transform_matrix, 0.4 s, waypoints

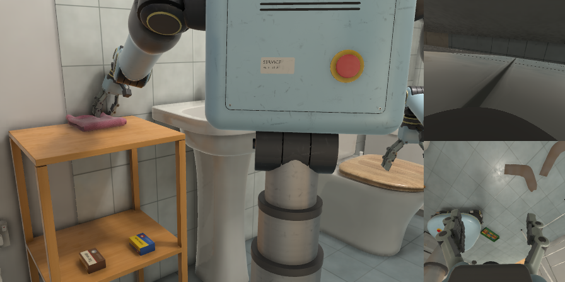R 486 -406 694, 0 0 -100, 0 -100 0, 104. L 595 635 821, -1 42 -91, 74 -60 -29, 41. Camera -648 69 1075, 96 12 -26, 13 -99 0
right matrix: 1.000 0.001 -0.001 0.486 0.001 -1.000 0.000 -0.406 -0.001 0.000 -1.000 0.694; gripper: 0.104
left matrix: 0.669 0.743 -0.012 0.595 0.678 -0.604 0.418 0.635 0.303 -0.288 -0.908 0.821; gripper: 0.041

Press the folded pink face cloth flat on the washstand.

right matrix: 1.000 0.001 0.000 0.486 0.001 -1.000 -0.001 -0.406 0.000 0.001 -1.000 0.694
left matrix: 0.669 0.743 -0.011 0.588 0.679 -0.604 0.418 0.641 0.304 -0.287 -0.909 0.822; gripper: 0.011
